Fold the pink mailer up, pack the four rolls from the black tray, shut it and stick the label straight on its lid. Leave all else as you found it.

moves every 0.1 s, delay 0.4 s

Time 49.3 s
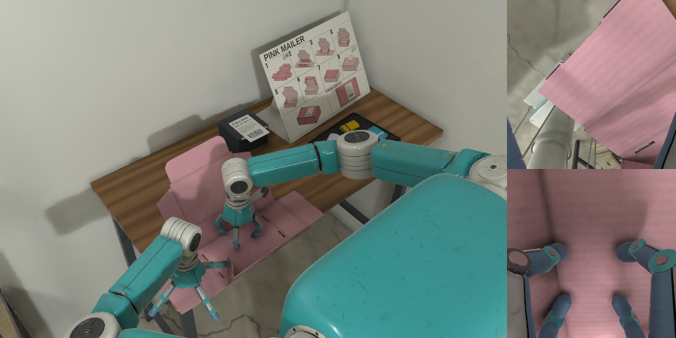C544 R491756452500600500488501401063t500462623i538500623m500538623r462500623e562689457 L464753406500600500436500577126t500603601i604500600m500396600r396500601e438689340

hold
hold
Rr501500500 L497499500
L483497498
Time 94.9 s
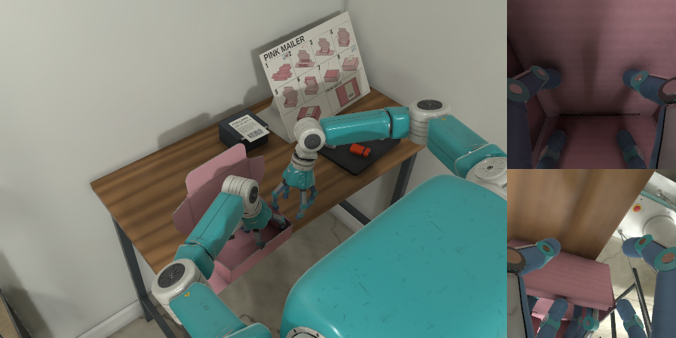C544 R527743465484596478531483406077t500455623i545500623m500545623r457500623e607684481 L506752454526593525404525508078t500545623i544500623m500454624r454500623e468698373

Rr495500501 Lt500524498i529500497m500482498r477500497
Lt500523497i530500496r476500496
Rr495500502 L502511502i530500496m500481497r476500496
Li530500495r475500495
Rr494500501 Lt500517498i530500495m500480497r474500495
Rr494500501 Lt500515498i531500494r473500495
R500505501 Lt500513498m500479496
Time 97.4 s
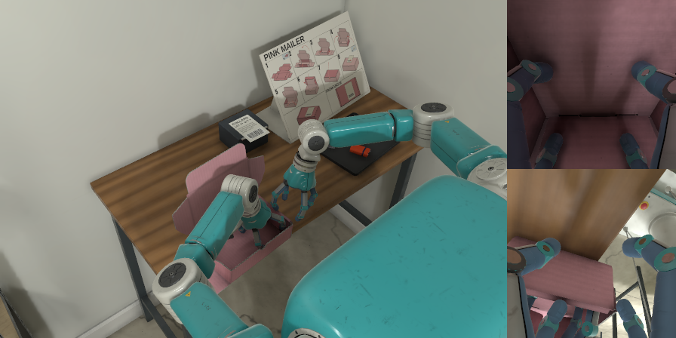C544 R526744465479595477533485407077t500455623i545500623m500545623r456500621e609686480 L506752453525594524403524508092t500554623i552500623m500449623r449500623e468698373

L505512503500501499500
Rr490500505 L506513503499501500500t500496501m500480496
L506513503499501500500i513500499m500489498r485500498
L507513504499501501500t500495500i495500501m500504500r504500501
L507513504498502501500t500491499i487500500m500513500r514500500
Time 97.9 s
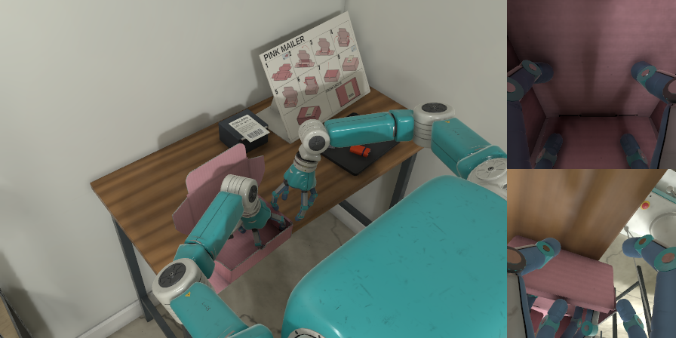C544 R526744465478595477533485407077t500455623i545500623m500545623r457500621e609686480 L506752453525594524403524507092t500553623i552500623m500448623r448500623e468698373

L507513504498502501500t500491500i484500500m500515500r517500500
Rr491500505 L506512504499501501500t500493499i486500500r511500499
Rr492500506 L503511503t500497500i493500501m500502500r501500500
Lt500499500i502500500m500496500r495500500
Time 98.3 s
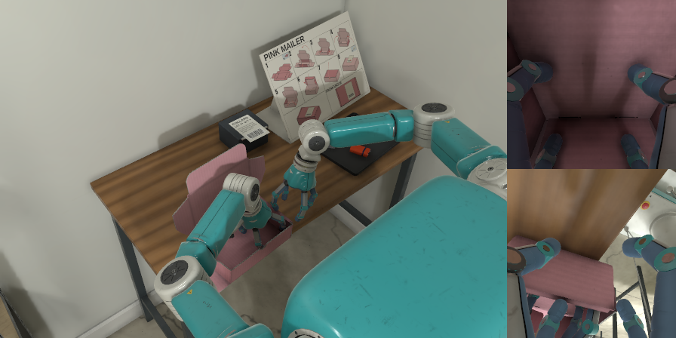C544 R526744465478595477533485407077t500455623i545500623m500545623r457500621e609686480 L506752453523595522403522507086t500549624i552500622m500449623r449500623e469697374

Lt500501501i505500501m500493500r492500501
Rr493500505 Lt500502501i507500501m500493500r492500501
Lm500492500r491500500
R500522502t500504500i496500500m500496500r501500503 L501507502t500503501i508500501r491500500
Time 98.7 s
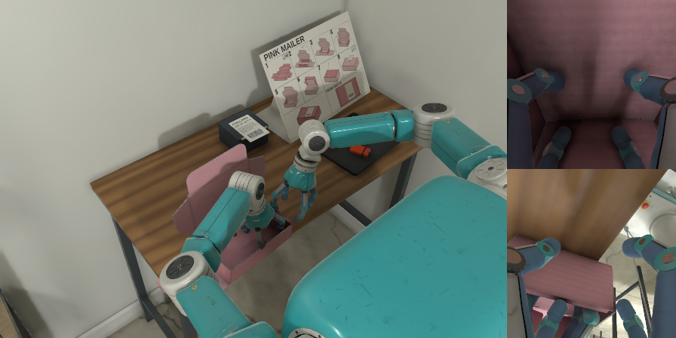C544 R526744465478595477533485407077t500455623i545500623m500545623r456500622e609686480 L507753454520596520402519507071t500546622i540500622m500461623r462500623e471696376

R500508504500503491500t500512500i488500500m500488500r512500501 L498498499498501498500t500502501i507500501m500493500r492500500
R500492508498505492500t500512500i488500500m500488500 L494489495496500500500t500500501i505500501m500495500r494500500
R501483518494508497500t500512500i488500500m500488500r512500500 L486488489494500505500t500497500i501500500m500499500r498500500e488487498
R502477524491511503500t500505500i495500500m500495500r508500499 L481492481492500509500t500496500i493500500m500506500r507500500
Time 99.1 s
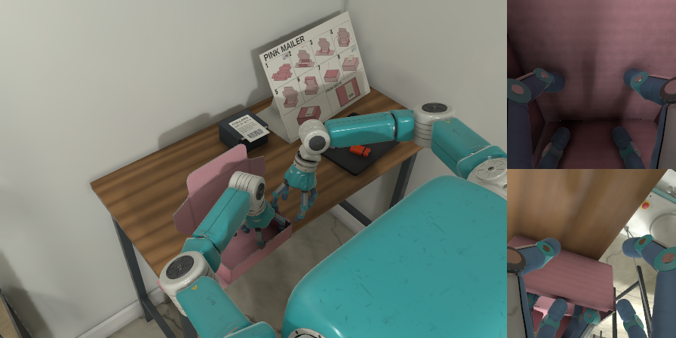C544 R526744465478595477533485407077t500455623i545500623m500545623r456500623e609686480 L507753454520596520402518507072t500546622i540500622m500460623r461500623e471696376

R503479528489512506500t500505500i495500500m500495500r506500499 L480498478491500510500t500491499i485500498m500515498r515500498
R501482531488512507500t500503499i496500499m500496499r505500499 L480503479491500510500t500499500i500500501m500501500r500500499
R497487531488512508500t500510497i486500496m500486496r514500496 L483509484492500509500i504500500m500496500r495500500
R492489529489511508500t500503499i496500499m500496499r503500499 L489514488494500506500
